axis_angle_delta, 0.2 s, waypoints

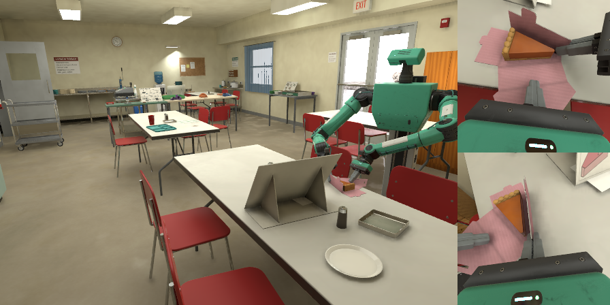R 706 -159 773, 46 54 -71, 77 -64 1, 1. L 630 -69 767, 65 -25 -72, -36 -93 0, 0. Base. Camera 2226 510 1394, -69 -67 -27, -69 72 -2

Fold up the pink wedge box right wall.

right position: 0.0 0.0 -0.7; rotation: -0.18 0.80 0.57 0.2; gripper: 0.0
left position: 0.1 0.0 -0.8; rotation: 0.16 0.98 -0.06 0.5; gripper: 0.0
base: 0.0 0.0 0.0
